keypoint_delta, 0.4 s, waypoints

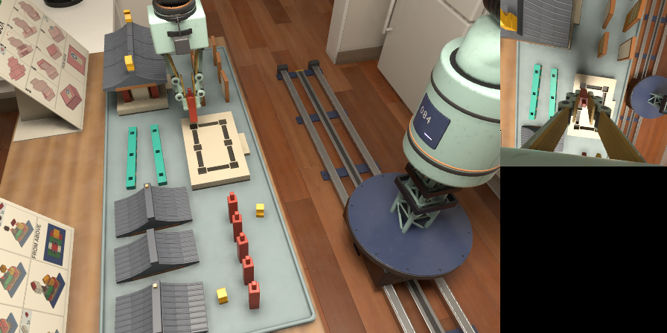R -159 632 768, 1 100 -1, 97 -1 24, 19. Camera 771, 0 76 65, 100 0 0

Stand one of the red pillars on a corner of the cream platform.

R496525509506500504490500500
